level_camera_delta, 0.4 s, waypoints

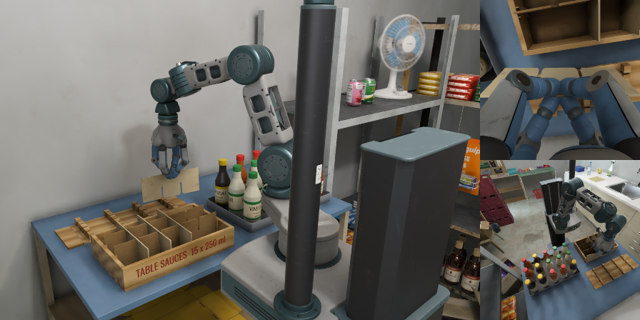R -212 437 1157, 0 100 0, -97 0 25, 2, tips 0 -10 155, 10 0 155, 0 11 156, -11 0 156. Base. Camera 613, 0 32 95, 100 -1 0

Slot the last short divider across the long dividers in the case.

R526495465499555498499t500526480i461500467m500461466r540500465 B500500500
